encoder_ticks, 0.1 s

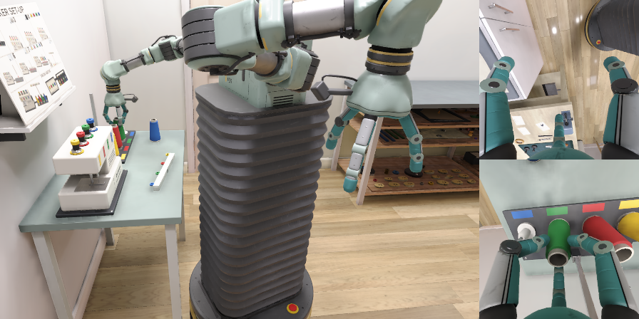R joints 47 76 -66 68 111 -82 -21, 387 -638 106, 0 0 -100, 82 57 0, 33, tips 0 -25 146, 20 12 146, -23 13 146. L joints 107 24 64 110 24 127 85, 162 585 446, 0 0 -100, 0 -100 0, 142, tips 0 82 147, 71 -41 147, -71 -41 147. Torso joints 406. Base. Camera 577 925 698, -42 -78 -46, -89 46 3
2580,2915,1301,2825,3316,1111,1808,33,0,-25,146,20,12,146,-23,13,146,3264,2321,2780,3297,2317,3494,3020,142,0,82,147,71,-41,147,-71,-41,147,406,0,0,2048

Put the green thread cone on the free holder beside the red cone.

2581,2915,1301,2824,3316,1110,1808,6,0,-20,144,13,8,143,-15,8,143,3264,2321,2780,3297,2317,3494,3020,142,0,82,147,71,-41,147,-71,-41,147,406,0,0,2048
